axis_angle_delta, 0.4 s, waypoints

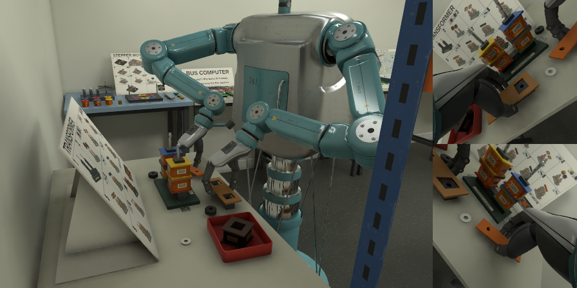R 359 -87 21, 3 0 -100, 100 1 3, 25, tips 15 26 124, 22 66 125, 3 66 126. L 380 109 35, 2 0 -100, -97 22 -2, 45, tips 15 -16 124, 21 -75 125, 4 -76 126. Base. Camera 875 747 451, -56 -75 -34, -80 59 2

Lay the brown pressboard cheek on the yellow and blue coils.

right position: 0.0 0.0 0.0; gripper: 1.0; thumb: 0.1 1.5 -0.4; index: -0.1 -1.0 -0.3; middle: 0.1 -0.6 -0.2
left position: 0.8 -0.9 5.3; gripper: 2.9; thumb: 0.1 -1.1 -0.2; index: -0.1 0.8 -0.1; middle: 0.0 0.5 -0.1
base: 0.0 0.0 0.0
